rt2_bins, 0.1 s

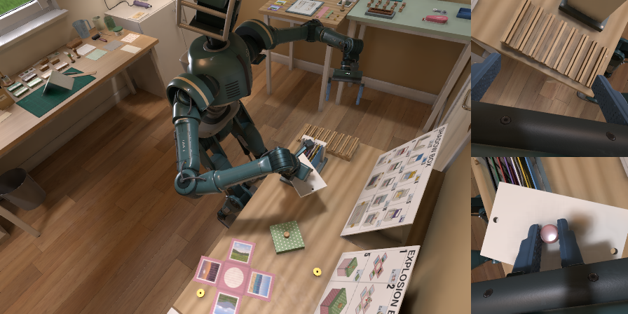R 491 -178 178, 8 56 -82, 99 -13 0, 20. L 466 228 180, 16 -54 -82, -96 -28 -1, 110. Base. Camera 729 -748 1011, -44 46 -77, 81 58 -12

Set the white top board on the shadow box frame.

0 127 133 128 128 128 113 255 128 128 128 128 128 128 0 128 128 128
